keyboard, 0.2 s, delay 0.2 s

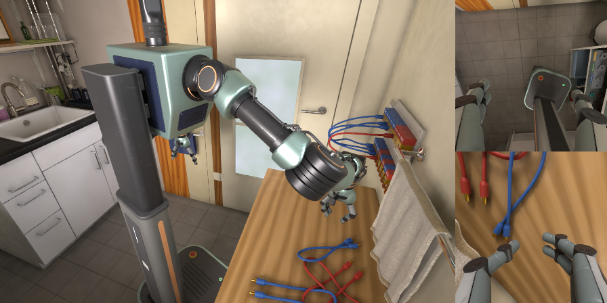R 390 643 611, 3 100 2, -69 0 72, 36, tips 0 -27 145, 12 26 146, -12 26 146. L -254 685 1087, 0 100 0, 89 0 -46, 126, tips 0 75 145, 12 -74 147, -12 -74 147. Base. Camera 1523, -1 51 86, 100 2 0

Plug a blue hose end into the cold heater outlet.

R> d1 w1 L> d1 B -8 3 -2.8
